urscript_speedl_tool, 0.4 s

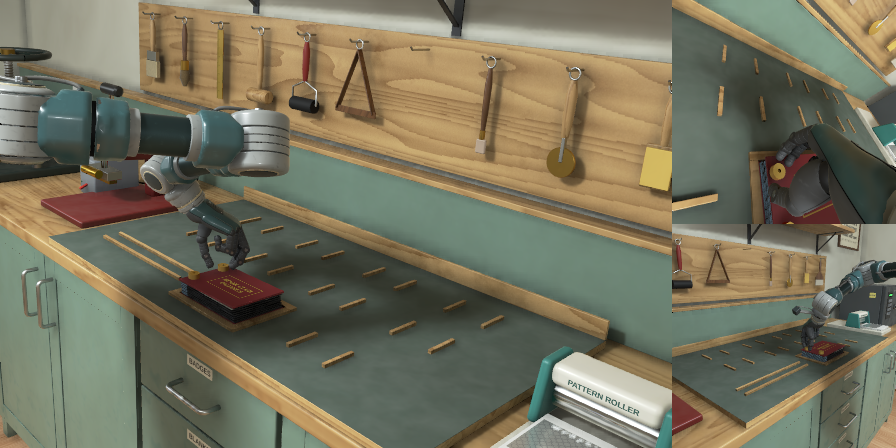R -199 540 1367, 2 100 0, 99 -2 17, 31, tips 15 25 124, 24 71 125, 6 70 125, -10 41 62, -22 40 55. Base. Camera 612, 2 31 95, 100 -6 0

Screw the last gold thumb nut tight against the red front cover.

speedl(in_tool([-0.003, 0.001, 0.000, 0.00, 0.02, -1.71]), a=5)
rq_move(172)
set_thumb([0.000, 0.000, 0.000])
set_index([0.000, 0.000, 0.000])
set_middle([0.000, 0.000, 0.000])
set_ring([0.000, -0.002, 0.004])
set_little([0.000, 0.001, 0.004])
set_base([0.000, 0.000, 0.000])
